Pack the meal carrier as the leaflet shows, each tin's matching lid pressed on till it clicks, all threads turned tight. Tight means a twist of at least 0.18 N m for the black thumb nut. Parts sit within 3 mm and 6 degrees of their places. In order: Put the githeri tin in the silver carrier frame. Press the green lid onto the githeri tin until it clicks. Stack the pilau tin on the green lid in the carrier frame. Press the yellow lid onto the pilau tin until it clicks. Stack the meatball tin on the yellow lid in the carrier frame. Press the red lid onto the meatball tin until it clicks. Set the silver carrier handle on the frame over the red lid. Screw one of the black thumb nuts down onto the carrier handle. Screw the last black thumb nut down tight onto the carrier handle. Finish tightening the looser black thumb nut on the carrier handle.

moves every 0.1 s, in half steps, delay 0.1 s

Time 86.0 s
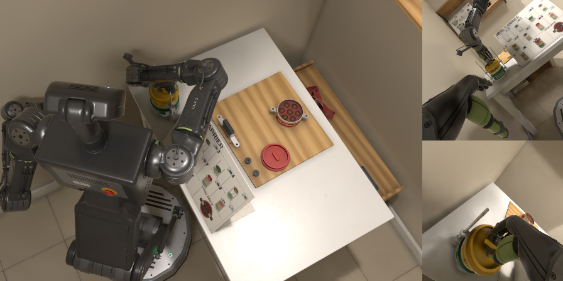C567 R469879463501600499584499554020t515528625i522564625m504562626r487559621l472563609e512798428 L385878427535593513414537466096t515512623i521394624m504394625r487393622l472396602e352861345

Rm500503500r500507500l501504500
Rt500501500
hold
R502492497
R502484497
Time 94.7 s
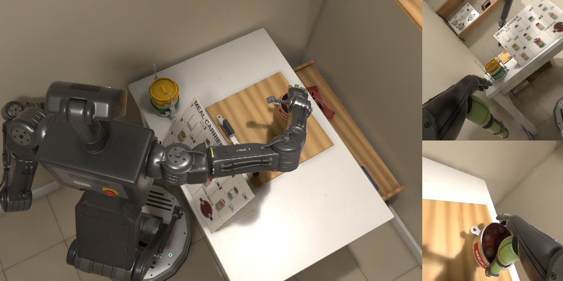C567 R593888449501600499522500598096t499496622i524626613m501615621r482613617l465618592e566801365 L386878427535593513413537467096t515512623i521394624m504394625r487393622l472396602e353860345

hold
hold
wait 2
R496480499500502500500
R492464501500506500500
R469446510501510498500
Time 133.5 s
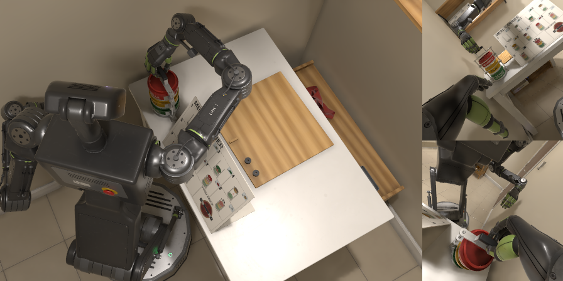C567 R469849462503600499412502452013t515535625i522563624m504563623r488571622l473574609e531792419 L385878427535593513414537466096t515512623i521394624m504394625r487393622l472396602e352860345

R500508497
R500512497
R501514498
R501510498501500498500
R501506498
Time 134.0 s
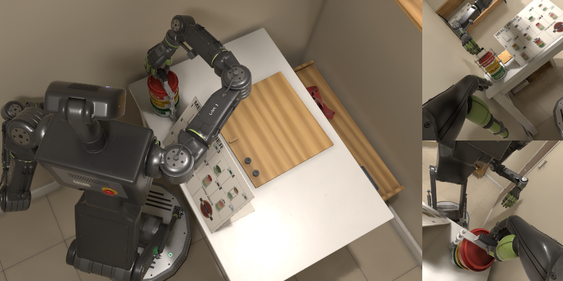C567 R469852462503600499412502452013t515535625i522563624m504563623r488571622l473574609e531793419 L385878427535593513414537466096t515512623i521394624m504394625r487393622l472396602e352860345

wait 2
R501502498t500509497i500496499m500496498
R501500498t500501500i500499500m500499500
R501498498t500498500i500502500m500502500r500502500l500502500
R501496498t500496500i500504500m500504500r500505500l500505500
R501490498t500485499i500512500m500512501r500510500l500511500
R501482498t500482499i499514501m500515502l500507500
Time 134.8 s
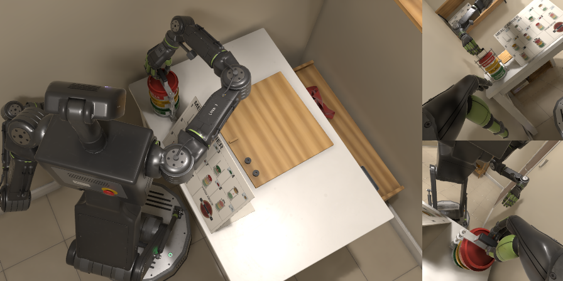C567 R469853462504600499412503452017t515533625i522565625m504565623r487573622l473576609e531793419 L385878427535593513414537466096t515512623i521394624m504394625r487393622l472396602e352860345

R501470496t500487500i499508501m500509502r500502500l500502500
R501462496t500495500i499501500m500501501r500496500l500496500
R502466497i500498500l500496500
R501474498t500501500l500497500
R500486497
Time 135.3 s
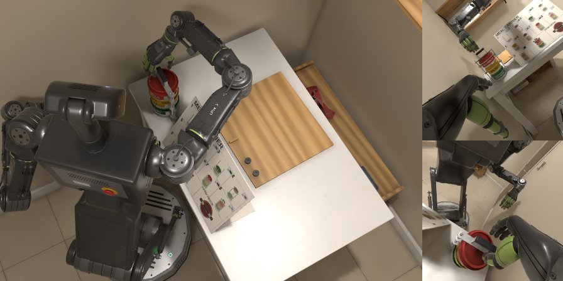C567 R469846462504600500412503452044t515517624i521576625m504576625r487577622l473580609e531790419 L385878427535593513413537467096t515512623i521394624m504394625r487393622l472396602e352860345

R500494497
hold
hold
Rt500499500i500502500m500501500
Rt500493501i500509502m500505501r500494498l500498500
Rt500482501i501518502m501515502r501480487l502484497
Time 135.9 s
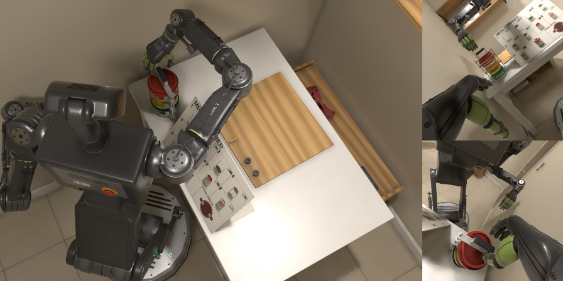C567 R469844462504600499412503452044t515518625i521576625m504576625r487576622l473578609e531790419 L385878428535593513414537466096t515512623i521394624m504394625r487393622l472396602e352860345

Rt500475499i502525499m502524501r502464464l506467482
Rt500477498m502525500r502470455l507463460
Ri502512497m501517498r502485462l503478456
Rr500499478l501493472
Rr500501491l500500490
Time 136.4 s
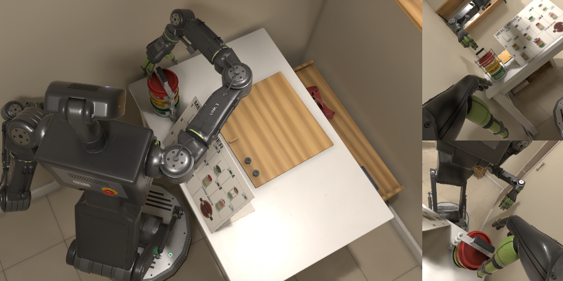C567 R469844462504600499412503452096t515489623i524604625m506605626r490539573l479538567e531790419 L385878428535593513414537466096t515512623i521394624m504394625r487393622l472396602e352860345

Rr500501496l500501496
hold
Rt500504501i500498501m500497500
R512498501t500516501i500485501m500487500
R527498507e505494496
R558498519500502500500t500512500m500488500e511496491
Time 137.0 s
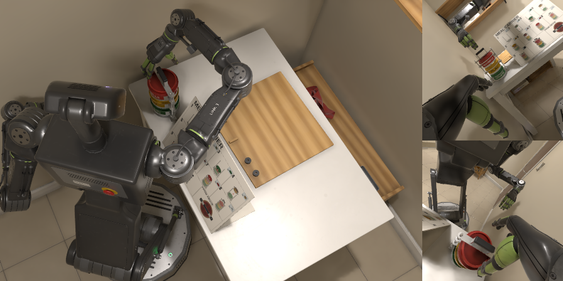C567 R470844463504600499412503452093t515493624i524601626m506602625r490540567l478539560e531790418 L385878427535593513414537466096t515512623i521394624m504394625r487393622l472396602e352860345

R587498533502504501500t500511500i500491499m500488500e518504488 Le500500500
R605498538500504503500t500514500i500488500m500488500e516508487
R610496539502504501500t500514500i500488500m500488500e509504494
R612504533500504500500t500504500i500493500m500489500e502506501
R609504526500504500500t500502500i500495500m500495500
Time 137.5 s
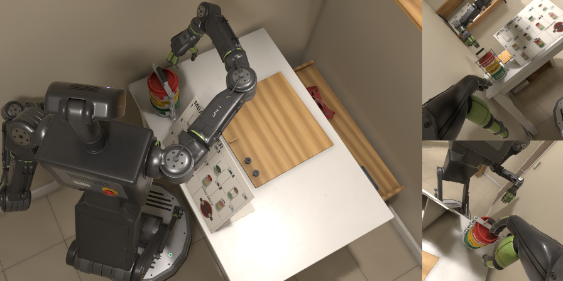C567 R493844471503600500411502455051t515516624i524580625m506582625r490540567l478539560e535791416 L385878427535593513414537466096t515512623i521394624m504394625r487393622l472396602e352861345

R603516497500506500500t500502500i500496500m500495500
R591528462501506498500i500498500m500499500r500500499l501500499
R577538432501504498500t500500499i500499500
R561544414500504500500t500504500i500497500m500498500e577512420
R552546407500504500500t500501500i500499500m500499500e571510411
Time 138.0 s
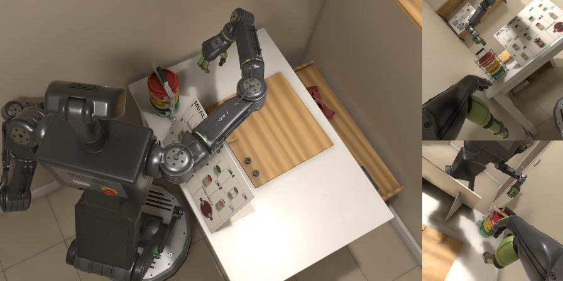C567 R519850467502600499409502459041t515519624i524575625m506575625r490540566l479539560e545794408 L385878428535593513414537466096t515512623i521394624m504394625r487393622l472396602e352860345

R547546406500504500500t500504500i500498500m500498500e562510409
R544546406499506502500t500499500i500501500m501500500
R544546406
R546546408502504501500
R547546406500504500500
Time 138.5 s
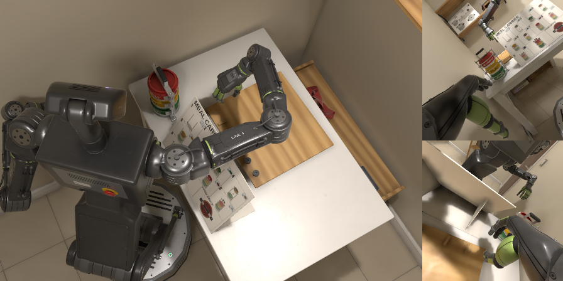C567 R532863441502600500407501463038t515520624i524573625m507574625r490540566l479539559e561798383 L386878427535593513413537467096t515512623i521394624m504394625r487393622l472396602e352861345

R547546406499504502500
R546546408499504502500e517500421
R546546408500504500500
R545546409500504500500
R541556414499504502500
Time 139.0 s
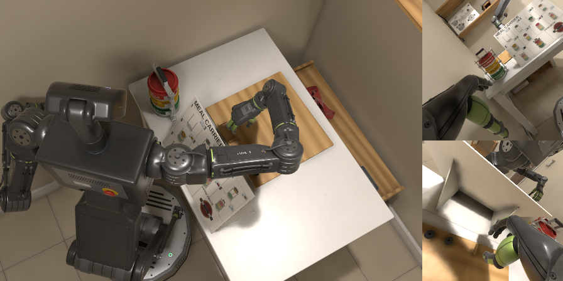C567 R545876416501600500406501466039t515520624i524574625m507574625r490540566l479539559e566800360 L386878427535593513413537467096t515512623i521394624m504394625r487393622l472396602e352860345

R537566423500506500500
R529574445500504500500
R516574470
R505560489
R498538499
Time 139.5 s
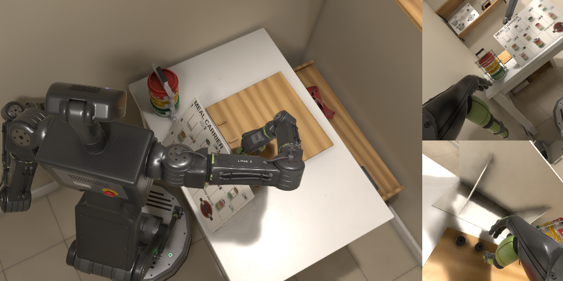C567 R554895398500600500405500469039t515520624i524574625m507574625r490540566l479539559e567803352 L386878427535593513413537467096t515512623i521394624m504394625r487393622l472396602e352860345

R497518500
hold
hold
hold
hold
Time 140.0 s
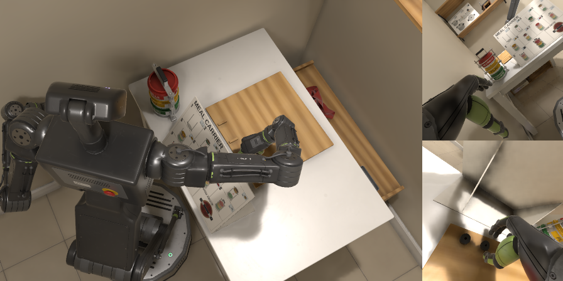C567 R554900398500600500405500469039t515520624i524574625m507574625r490540566l479539559e566805354 L386878427535593513413537467096t515512623i521394624m504394625r487393622l472396602e352860345

hold
R498496503
R495496504
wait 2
R500510500
R500524500
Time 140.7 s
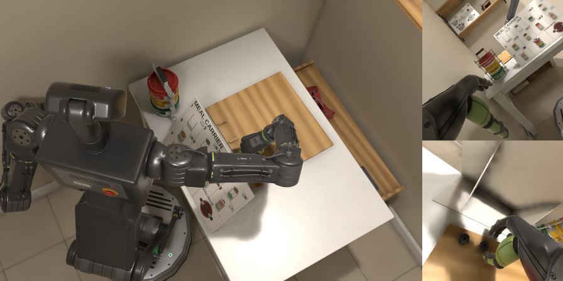C567 R553900398500600500405500469039t515520624i524574625m507574625r490540566l479539559e566805354 L386878427535593513413537467096t515512623i521394624m504394625r487393622l472396602e352860345

R499534502
R498538503e496512527
R497530500
R499516502
R498506499
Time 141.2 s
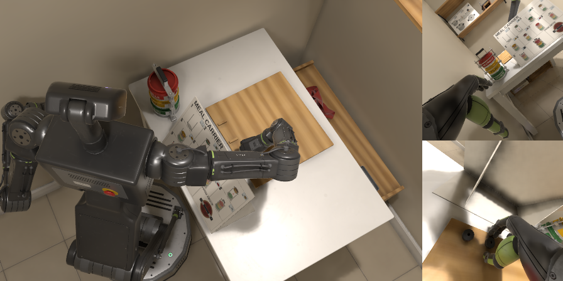C567 R554909399500600500405500469039t515520624i524574625m507574625r490540566l479539559e565808359 L386878427535593513413537467096t515512623i521394624m504394625r487393622l472396602e352860345

hold
hold
hold
R498500499
R498496499
hold
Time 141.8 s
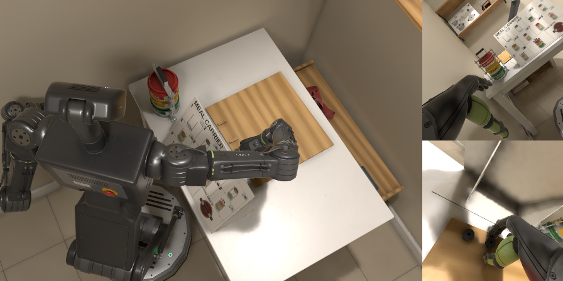C567 R553909398501600500405500469039t515519624i524574625m507574625r490540566l479539559e565808359 L386878427535593513413537467096t515512623i521394624m504394625r487393622l472396602e352860345

hold
hold
Rt501510501i498496501m497495502
Rt501515499i498491498m497491497
Rt501516498i499491498m498491497
Rt502519496i500490498m499491497
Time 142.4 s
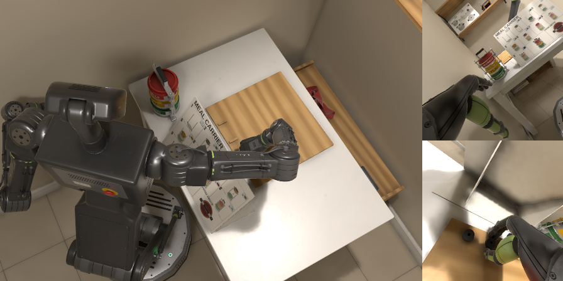C567 R553908398500600500405500469023t516529624i522568625m504567624r490540566l479539559e565808359 L386878427535593513413537467096t515512623i521394624m504394625r487393622l472396602e352860345

Rt502518495i500491497m500491496
Rt502518495m500491496
Rt500518495i499491497
Rm501494497
Rt499519494m501494498
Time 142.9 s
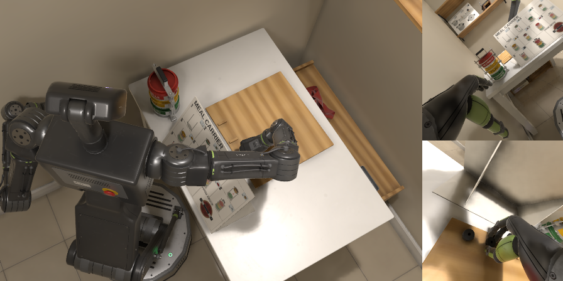C567 R554909398500600500405500469017t517532625i523566624m503563622r490540566l479539559e566808359 L386878427535593513413537467096t515512623i521394624m504394625r487393622l472396602e352860345

hold
hold
R497492500
R497482500
R497470500
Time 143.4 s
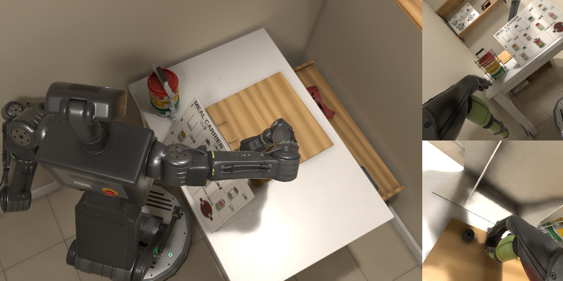C567 R554908398500600500405500469017t515533625i523566624m504564623r490540566l479539559e566808359 L386878427535593513413537467096t515512623i521394624m504394625r487393622l472396602e352860345

R498460499
R500464500
R500474500
hold
R499494502
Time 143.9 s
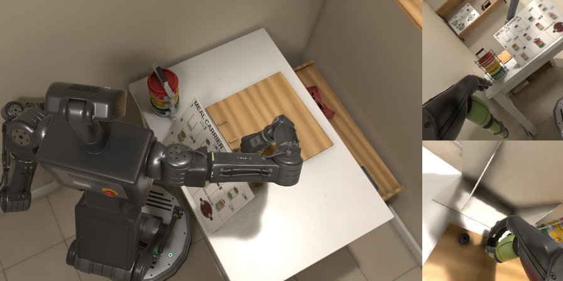C567 R554900398500600500405500469017t515533625i523566624m504564623r490540566l479539559e566804355 L386878427535593513413537467096t515512623i521394624m504394625r487393622l472396602e352860345

hold
hold
R497482500
R493462510500498500500
R479438537500494500500
R462424567501490498500
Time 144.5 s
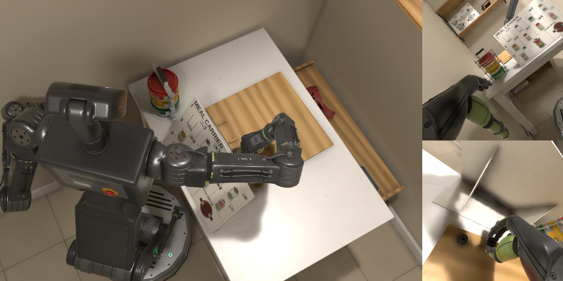C567 R553896399500600500405500469017t515533625i523566624m504564623r490540566l479539559e566803353 L386878427535593513413537467096t515512623i521394624m504394625r487393622l472396602e352860345

R452424588500488497500
R449432596498490499500e493492571
R449436599500490500500e488492582
R449436599500490500500e483488583
R447436595500490500500e476488589
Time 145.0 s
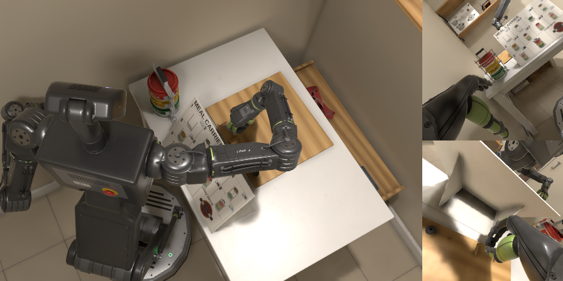C567 R542878422501600500408501460017t515533625i523566624m504564623r490540566l479539559e565801368 L386878427535593513413537467096t515512623i521394624m504394625r487393622l472396602e352860345

R447438595501490498500e470486591
R448436598501490498500e462484591
R449436596500490500500e453482594
R448436593500490500500e444480593
R446436597501490498500
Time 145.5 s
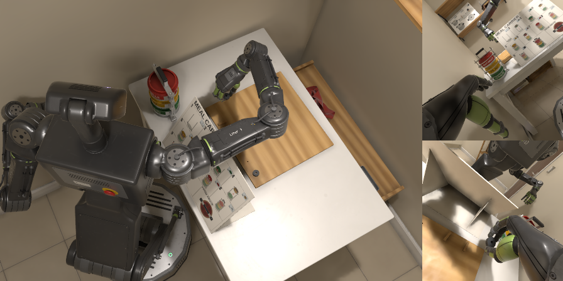C567 R528861448501600500412501452017t515533625i523566624m504564623r490540566l479539559e556797392 L386878427535593513413537466096t515512623i521394624m504394625r487393622l472396602e352861345

R447440595501490498500
R442440592501490498500
R423446578501488498500
R402458558501488498500e403482564
R389478532502490497500e428484542
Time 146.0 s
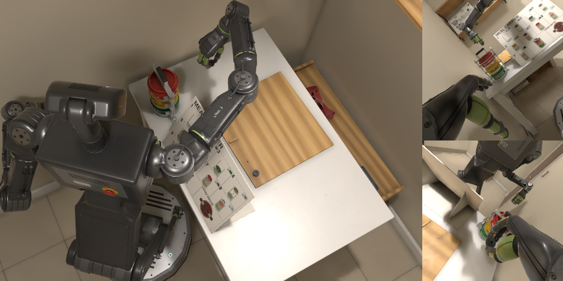C567 R512845474502600500418502443017t515533625i523566624m504564623r490540566l479539559e533792417 L386878428535593513413537466096t515512623i521394624m504394625r487393622l472396602e352860345

R379490512504490498500e449492527
R376498498503490500500e456496520
R377500494500490500500
R375502492500490500500
R379506495502490501500
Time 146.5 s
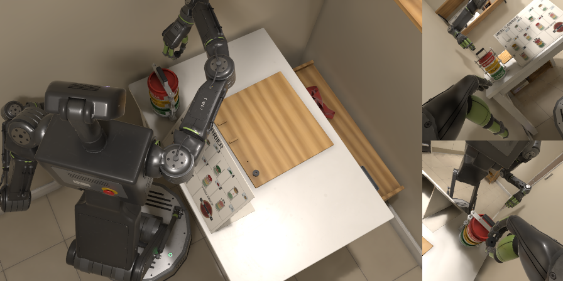C567 R480843478503600502424504436017t515533625i523566624m504564623r490540566l479539559e517790426 L385878427535593513414537466096t515512623i521394624m504394625r487393622l472396602e352860345

R415528496502494501500
R456550496e470524508
R488550496e485520504
R500532497
R502514497
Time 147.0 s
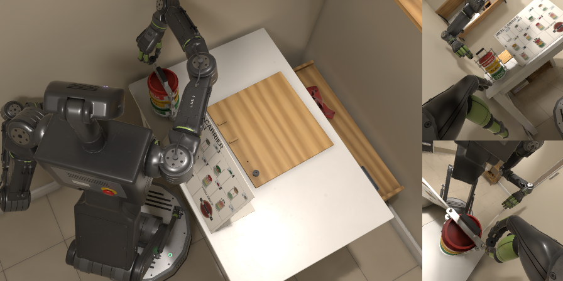C567 R461851478503600502427504432017t515533625i523566624m504564623r490540566l479539559e505795430 L385878428535593513414537466096t515512623i521394624m504394625r487393622l472396602e352860345

hold
R501498498500498500500
hold
hold
hold
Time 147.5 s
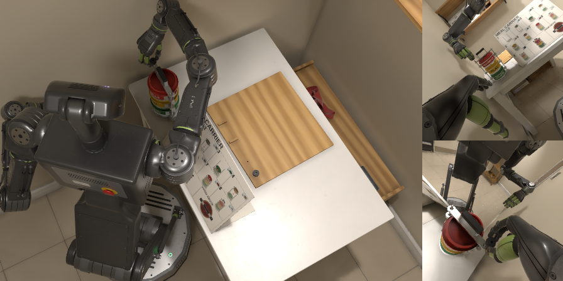C567 R461854478503600502427504432017t515533625i523566624m504564623r490540566l479539559e505796430 L385878427535593513414537466096t515512623i521394624m504394625r487393622l472396602e352860345

hold
R503496495
hold
R503498495
hold
hold
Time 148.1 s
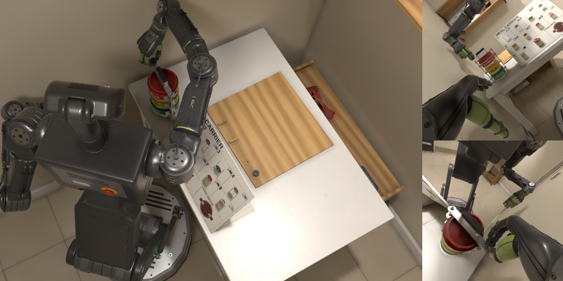C567 R461854477503600502427504432017t515533625i523566624m504564623r490540566l479539559e506796430 L385878427535593513414537466096t515512623i521394624m504394625r487393622l472396602e352860345

hold
R502502497
R502504497
R502504497
R501504498
R500504497
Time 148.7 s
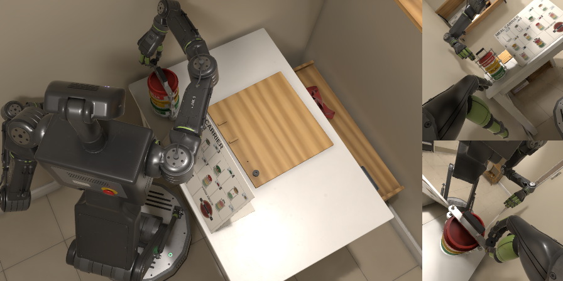C567 R461855477503600502427504432017t515533625i523566624m504564623r490540566l479539559e506796430 L385878427535593513414537466096t515512623i521394624m504394625r487393622l472396602e352860345

R501504496
R502502497
R502504497
hold
hold
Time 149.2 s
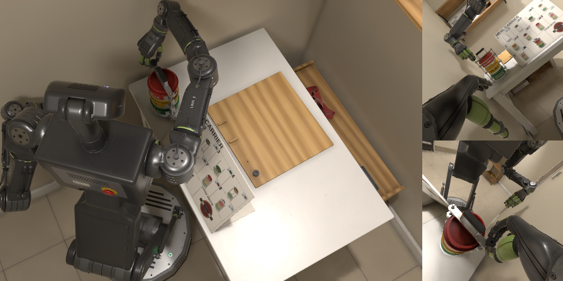C567 R461856477503600502427504432017t515533625i523566624m504564623r490540566l479539559e506797430 L385878427535593513414537467096t515512623i521394624m504394625r487393622l472396602e352860345

R502496497
R502492497
R501492498
hold
R502496497
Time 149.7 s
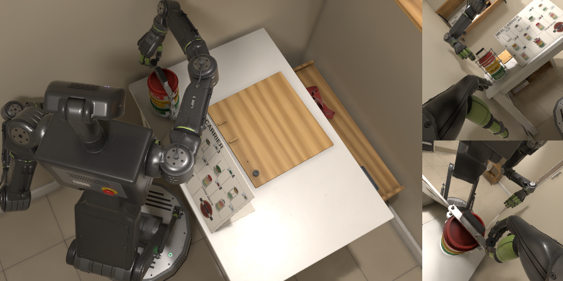C567 R461855477503600502427504432017t515533625i523566624m504564623r490540566l479539559e506797430 L385878428535593513414537466096t515512623i521394624m504394625r487393622l472396602e352860345

hold
hold
hold
R500500497502502501500
R500504497
R502504497
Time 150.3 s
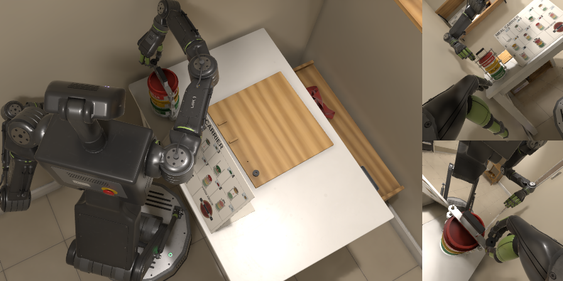C567 R461855477503600503427504432017t515533625i523566624m504564623r490540566l479539559e506797429 L385878427535593513414537466096t515512623i521394624m504394625r487393622l472396602e352860345

R503502500
hold
R500500500
R498500499
R498500496
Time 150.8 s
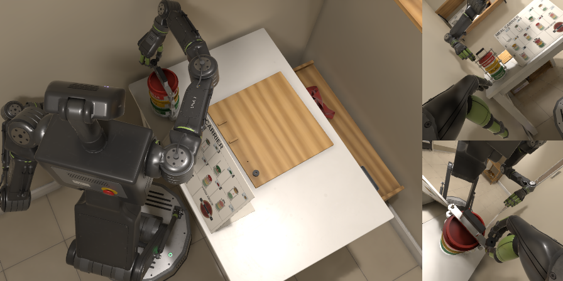C567 R461856478503600503427504432017t515533625i523566624m504564623r490540566l479539559e506797430 L385878427535593513414537466096t515512623i521394624m504394625r487393622l472396602e352860345

hold
R500498493
R501500491
R501500491
R503500492
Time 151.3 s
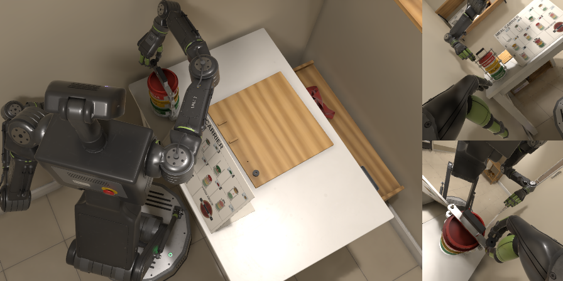C567 R461856477503600503427504432017t514533625i523565624m504564623r490540566l479539559e507797429 L385878428535593513414537467096t515512623i521394624m504394625r487393622l472396602e352860345

R505500493
R505500496
hold
R504500498
R503500500
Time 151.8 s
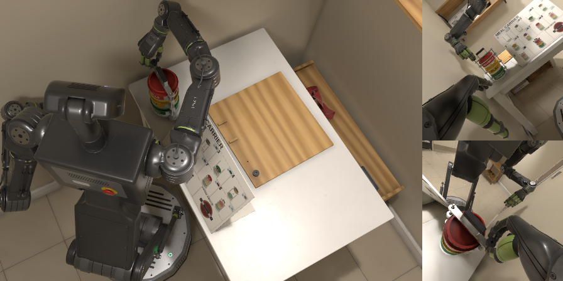C567 R461856477503600503427504432017t514533625i523565624m504564623r490540566l479539559e507797429 L385878427535593513414537466096t515512623i521394624m504394625r487393622l472396602e352860345

R502500501
R501502498
R499502494
hold
hold
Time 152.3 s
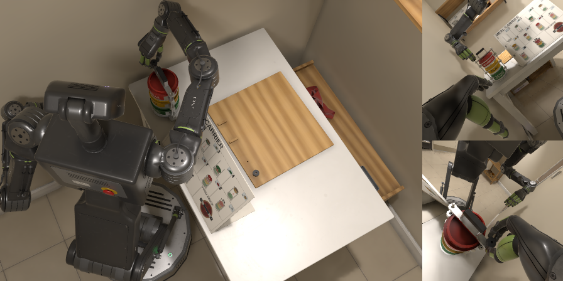C567 R461856477503600503427504432017t514533625i523565624m504564623r490540566l479539559e507798429 L385878428535593513414537466096t515512623i521394624m504394625r487393622l472396602e352860345

R501500496
R501502496
R501502496
hold
R501500496
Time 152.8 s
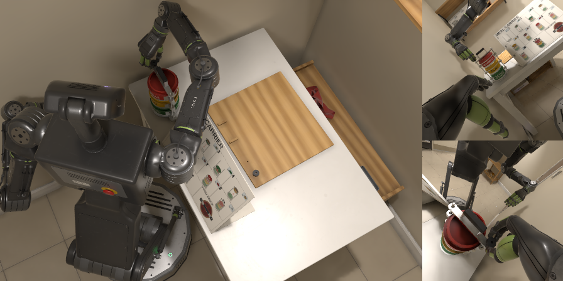C567 R461857477503600503427504432017t514533625i523565624m504564623r490540566l479539559e507798429 L385878428535593513414537467096t515512623i521394624m504394625r487393622l472396602e352860345

hold
hold
R501500496
R501504496
R501506496
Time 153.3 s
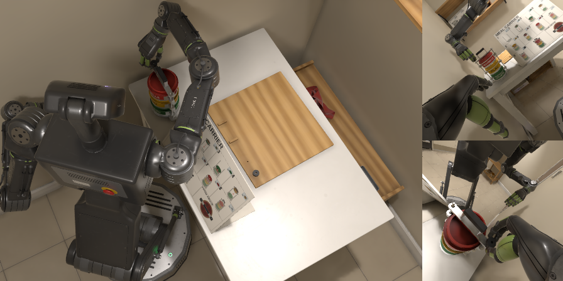C567 R461857477503600503427504432017t514533625i523565624m504564623r490540566l479539559e507798429 L385878428535593513414537466096t515512623i521394624m504394625r487393622l472396602e352860345

R501506496
R501502496
hold
hold
R502500497498544503500e548496488
R502500497495590507500
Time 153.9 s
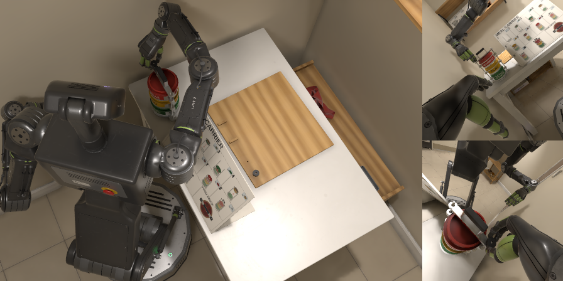C567 R461858477503600503424504435017t514532625i523565624m504564623r490540566l479539559e506799429 L385878427535593513414537466096t515512623i521394624m504394625r487393622l472396602e352860345

R503500495497610505500
R501500496499610504500e600472453
R500500497500600503500
R498500496500590503500e544434470
R497500498499572502500
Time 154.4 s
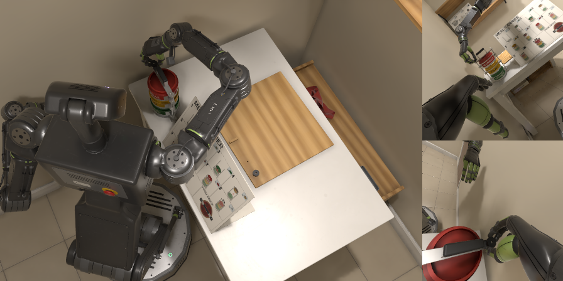C567 R461859477501600500403501523017t513533625i523565624m504565623r490540566l479539559e530793419 L386878427535593513414537466096t515512623i521394624m504394625r487393622l472396602e352860345

R498500499499540502500
hold
hold
R500500500502500501500t502516495i499493498m500493498
R501500498t501507498i500497499m500497499
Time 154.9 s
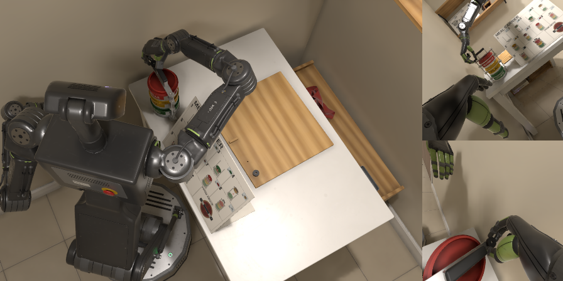C567 R461858477500600500412500547017t513533625i523565624m504565623r490540566l479539559e532784417 L385878427535593513413537467096t515512623i521394624m504394625r487393622l472396602e352860345

Rt500499500i500501500m500501500
Rt500497500i500503500m500503500
Rt500496500i500505500m500504500
Rt500497500i500504500
Rt500497500i500501500m500501500
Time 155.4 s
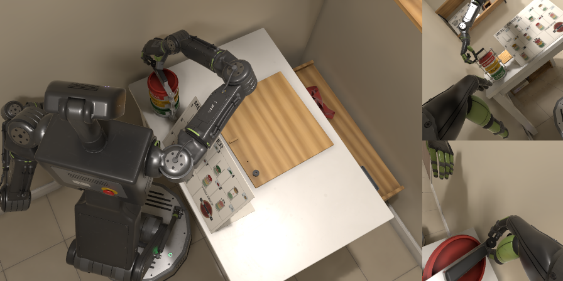C567 R461859477500600500412500547024t513529625i523569624m503568623r490540566l479539559e532784417 L385878427535593513414537466096t515512623i521394624m504394625r487393622l472396602e352860345

Rt501494500i500498501m501499501
R500496497500498500500t502495500i500499501m502500502
R500494497500470500500t502497500e502546504
R500492500501434498500m502501501e494590513
R504494501500414500500i500501500e467596523
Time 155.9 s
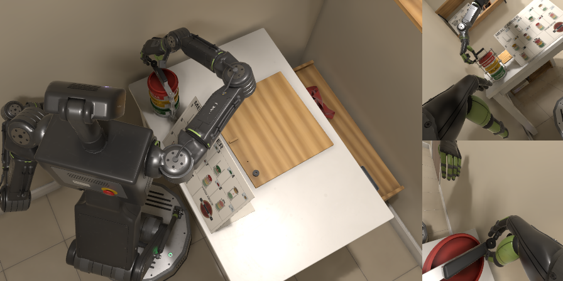C567 R461858477501600500405500533030t515524625i523569625m505569625r490540566l479539559e533788417 L385878427535593513414537466096t515512623i521394624m504394625r487393622l472396602e352860345

R503496500500400500500
R501498498502392501500m500501500
R497500498500390500500
R497496498500406500500
R498496496500446500500
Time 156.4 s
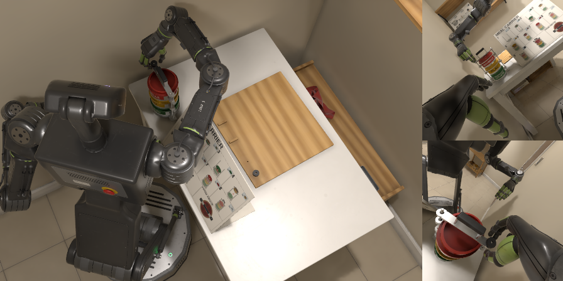C567 R461858477499600500418500443031t515524625i523570625m506570625r490540566l479539559e514803427 L385878428535593513413537466096t515512623i521394624m504394625r487393622l472396602e353860345

hold
hold
hold
hold
hold
